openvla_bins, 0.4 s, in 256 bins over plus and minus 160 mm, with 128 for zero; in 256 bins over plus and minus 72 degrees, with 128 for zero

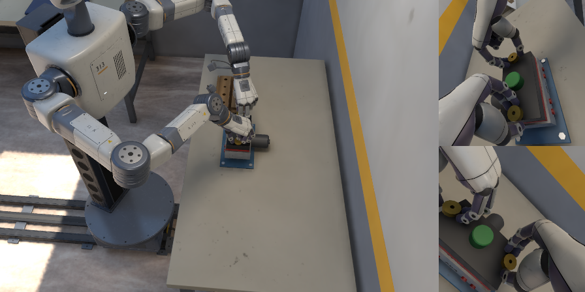R 68 -23 1359, 0 63 77, 99 -8 7, 26, tips 13 25 124, 23 66 125, 6 66 124, -10 43 56, -22 42 51. L 78 -123 1444, -1 63 78, -26 -75 61, 26, tips 16 -27 124, 24 -67 125, 6 -68 125, -10 -43 56, -22 -42 51. Base. Camera 1144, 0 -63 -77

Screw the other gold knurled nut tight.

128 128 128 127 92 85 66 128 128 128 128 128 128 128 128 128 128 128 128 128 128 128 128 128 128 128 93 84 72 127 129 128 128 127 128 129 128 128 128 129 133 128 130 133 128 128 128
